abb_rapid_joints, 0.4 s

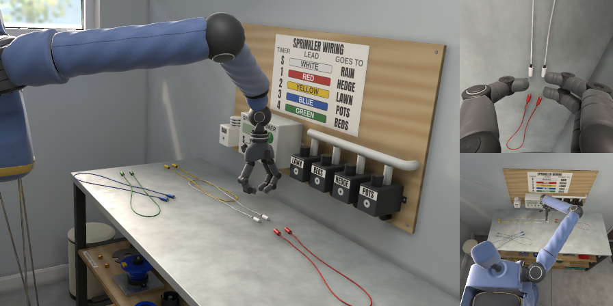R joints 106 36 -126 88 -67 9 137, 856 -332 979, 1 -9 -100, 100 7 1, 24, tips 0 -24 159, 15 23 160, -15 23 160. Torso joints 801. Base. Camera -160 -1661 1583, 53 80 -27, 84 -54 6
MoveAbsJ [105.5,35.7,-125.7,88.1,-67.3,9.3,137.2], vmax, fine, tool0;
g_MoveTo 24.1;
Set_thumb [0.0,-24.1,158.5];
Set_index [15.2,22.5,160.0];
Set_middle [-15.2,22.5,160.0];
Set_torso [800.9];
Set_base [0.0,0.0,0.0];

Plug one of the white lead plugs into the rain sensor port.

MoveAbsJ [101.0,34.5,-125.8,86.2,-62.4,4.3,137.8], vmax, fine, tool0;
Set_thumb [0.0,-24.3,158.3];
Set_index [15.2,23.0,160.0];
Set_middle [-15.2,23.0,160.0];
Set_torso [801.8];
Set_base [0.1,0.0,0.0];
